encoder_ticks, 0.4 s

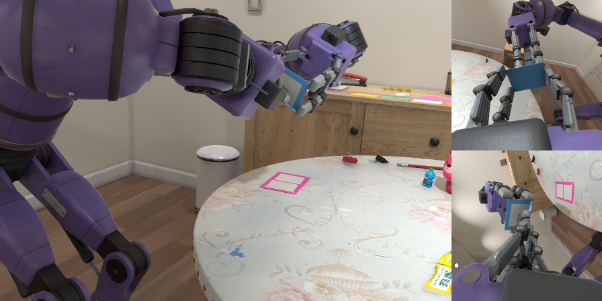R joints 102 81 -69 100 -13 56 -151, 579 -36 966, -16 95 -26, -42 -31 -85, 0. L joints 78 69 -29 100 140 -61 -37, 591 33 975, -10 -96 -26, -89 -3 45, 75. Torso joints 275. Camera 876 -670 1061, -48 83 -27, 86 51 3
3213,2972,1261,3181,1904,2684,332,0,2932,2832,1715,3181,3644,1354,1627,75,275

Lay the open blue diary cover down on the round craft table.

3160,2961,1282,3163,1987,2686,315,0,2774,2762,1850,3218,3668,1453,1639,67,276
